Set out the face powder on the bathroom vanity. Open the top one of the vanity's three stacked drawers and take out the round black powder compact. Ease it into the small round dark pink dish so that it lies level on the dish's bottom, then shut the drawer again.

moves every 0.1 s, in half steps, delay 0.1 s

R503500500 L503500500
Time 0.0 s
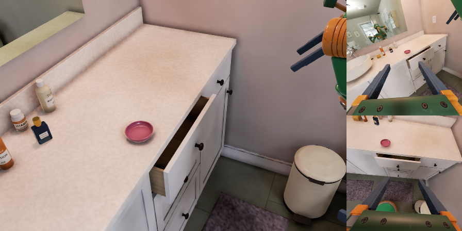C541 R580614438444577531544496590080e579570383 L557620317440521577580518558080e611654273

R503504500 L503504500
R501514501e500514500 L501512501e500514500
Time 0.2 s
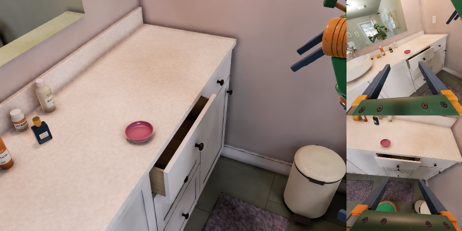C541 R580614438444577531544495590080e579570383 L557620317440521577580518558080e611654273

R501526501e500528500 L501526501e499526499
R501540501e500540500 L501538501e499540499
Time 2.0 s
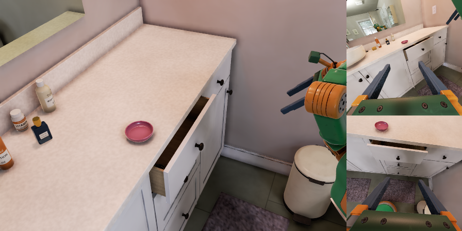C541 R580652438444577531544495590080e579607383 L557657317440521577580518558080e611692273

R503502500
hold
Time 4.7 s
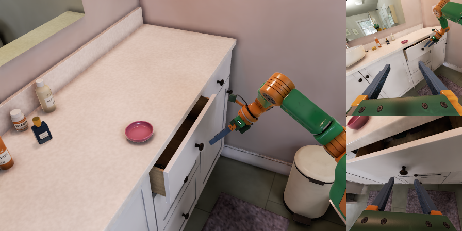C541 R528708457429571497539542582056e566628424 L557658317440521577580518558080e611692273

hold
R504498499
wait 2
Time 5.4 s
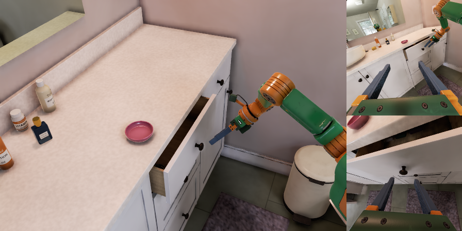C541 R529708457429571497539542582056e566628424 L557658317440521577580518558080e611692273

R469524500
R459530499
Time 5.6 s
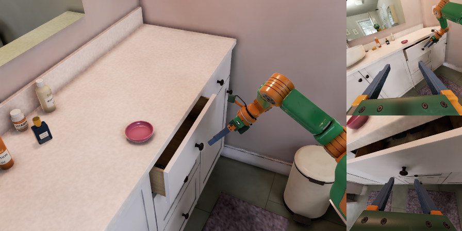C541 R526709457429571497539542582056e565630425 L557658317440521577580518558080e611692273

R460530498
R467526499
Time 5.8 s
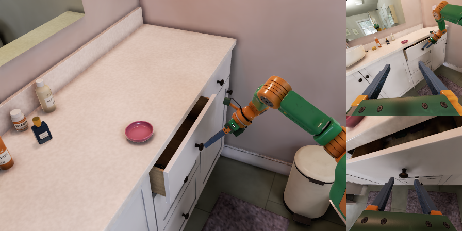C541 R521713457430571497539542582056e564633425 L556658317440521577580518558080e611692272

R476522499
R482516499
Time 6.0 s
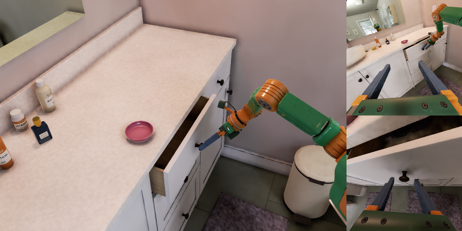C541 R518716457430571497539542582056e563635425 L556658317440521577580518558080e611692272

hold
R500502500
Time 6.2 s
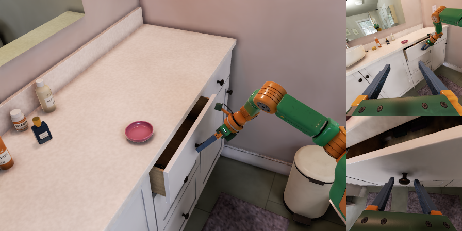C541 R516718456430571497539542582056e563636426 L557658317440521577580518558080e611692273

hold
R501500499500502500460
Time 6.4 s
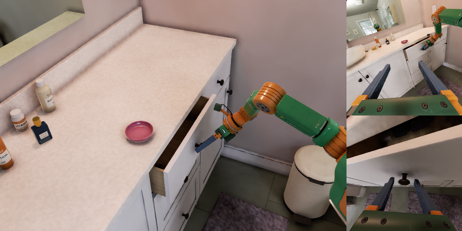C541 R516718457429571497539542582056e563636426 L557658317440521577580518558080e611692273

R501498499500500500460
R501498499500500500460
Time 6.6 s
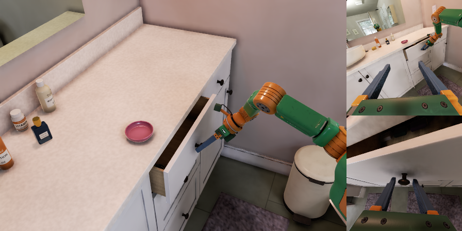C541 R516718456430571497539542582032e563636426 L557658317440521577580518558080e611692273

R503498500500500500469
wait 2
R510498496
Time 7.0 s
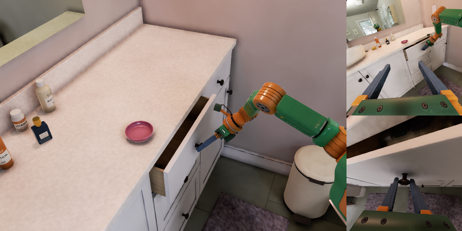C541 R516718456430571497539542582032e563636426 L556658317440521577580518558080e611692273

R520498491
R531498486
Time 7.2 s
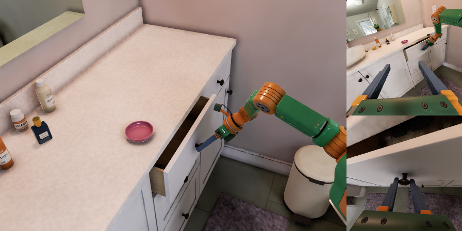C541 R516718456429571497539542582032e563635425 L556658317440521577580518558080e611692273

R539498483
R554498477
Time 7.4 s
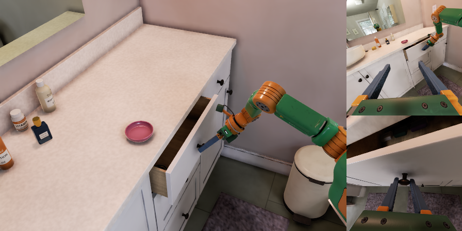C541 R519718455429571498539542582032e563634425 L556658317440521577580518558080e611692272

R566500470500498497500e508482500
R577500464499498496500
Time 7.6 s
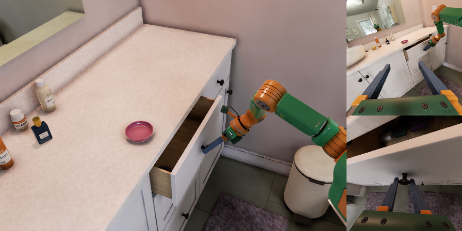C541 R523718453429570498539542582032e564633425 L556658317440521577580518558080e611692272

R582500462
R580500464499498496500
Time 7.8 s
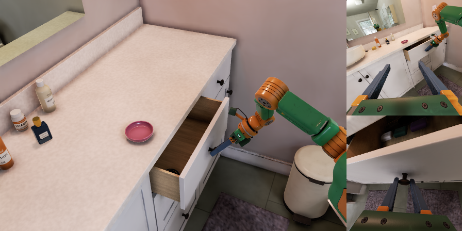C541 R532718448430571497539542582032e565631426 L556658317440521577580518558080e611692272

R580500464
R577500467
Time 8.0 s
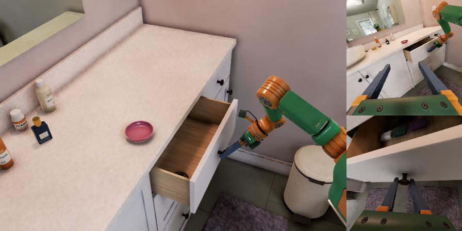C541 R540718445430572497539542582032e566631427 L556658317440521577580518558080e611692272

R572500470499498496500
R556502477
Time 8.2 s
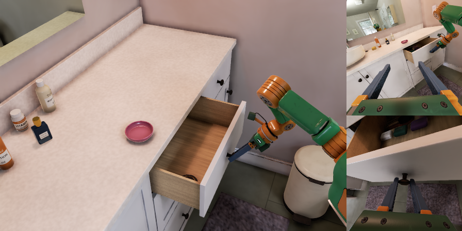C541 R547717441430572497539542582032e567632428 L556658317440521577580518558080e611692272

R539502485
R523502494
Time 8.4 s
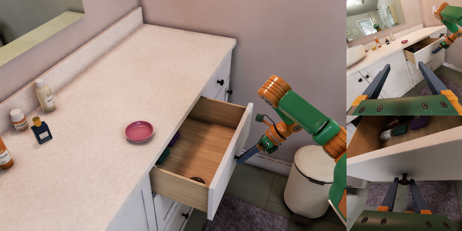C541 R552717439431572496539542582032e567633430 L557658317440521577580518558080e611692272

hold
hold
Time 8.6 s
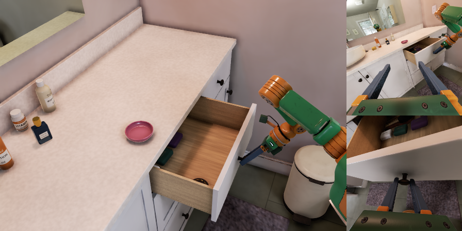C541 R554717438431572496539542582032e567633430 L557658317440520577580518558080e611692273

hold
R503502503499500499525
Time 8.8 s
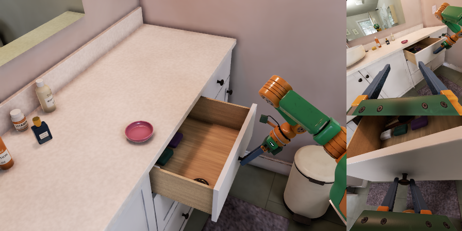C541 R554717438431572496539542582032e567633430 L557658317440521577580518558080e611692273

hold
hold
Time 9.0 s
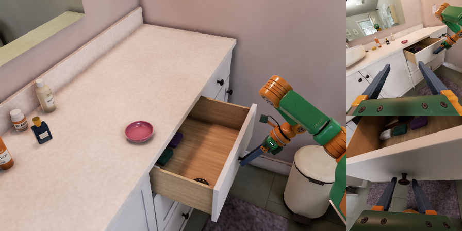C541 R554718438431572496539542582057e567633430 L557658317440521577580518558080e611692273

hold
R506492500
